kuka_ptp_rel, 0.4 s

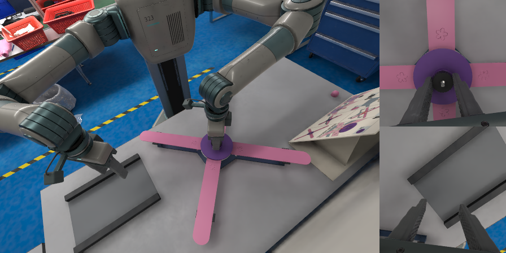R joints 87 57 -75 103 -89 102 82, 587 -368 177, 0 0 -100, -58 -81 0, 64. L joints 96 14 -100 93 -85 81 -41, 597 -11 102, 0 0 -100, -87 49 0, 39. Torso joints 658. Base. Camera 887 -167 680, -56 13 -82, 39 91 -12

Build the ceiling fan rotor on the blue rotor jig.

L: PTP_REL {A1 -0.98, A2 0.20, A3 1.38, A4 0.11, A5 -0.99, A6 1.13, A7 -32.21}
L: GRIP(29.0)
